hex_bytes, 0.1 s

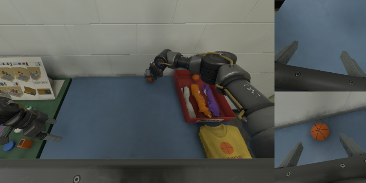R 111 621 584, -1 87 50, 100 0 3, 90. L -378 524 158, 31 95 1, -63 20 75, 105. Base. Head 0 54. Camera 1511, 0 81 58, 100 0 0

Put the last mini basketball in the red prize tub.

8057FC85F8008008002F58008008008008008000AB800800800800800
